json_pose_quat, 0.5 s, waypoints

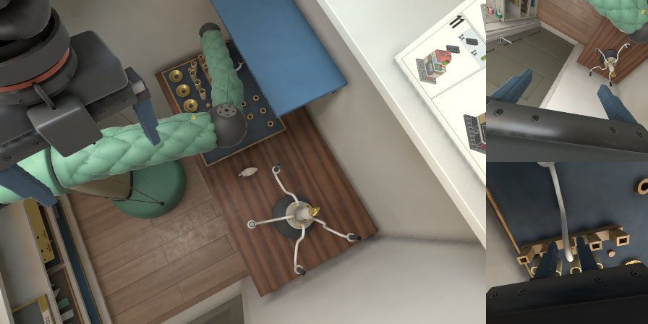R 586 325 127, 4 1 -100, 35 -94 0, 32. L 463 -314 933, -6 -28 -96, 83 51 -20, 110. Base. Camera 601 -400 1215, 5 24 -97, 99 -11 2
{"right": {"position": [0.586, 0.325, 0.127], "rotation": [0.001, -0.984, -0.177, -0.019], "gripper": 0.032}, "left": {"position": [0.463, -0.314, 0.933], "rotation": [0.043, 0.472, 0.869, -0.140], "gripper": 0.110}, "base": [0.000, 0.000, 0.000]}

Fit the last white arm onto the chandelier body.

{"right": {"position": [0.588, 0.325, 0.105], "rotation": [0.000, -0.985, -0.172, -0.019]}, "left": {"position": [0.464, -0.314, 0.933], "rotation": [0.045, 0.473, 0.869, -0.137]}, "base": [0.000, -0.001, 0.000]}
